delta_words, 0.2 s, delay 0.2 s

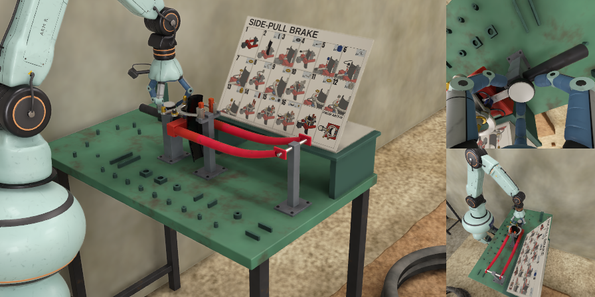R -177 676 1675, -1 100 -2, 23 3 97, 49, tips 0 -32 134, 28 17 134, -28 16 133. Base. Camera 826, -1 43 90, 100 3 0

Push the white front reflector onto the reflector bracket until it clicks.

R right 7 up 44 near 9 open 1t500500499i500500499m500500500
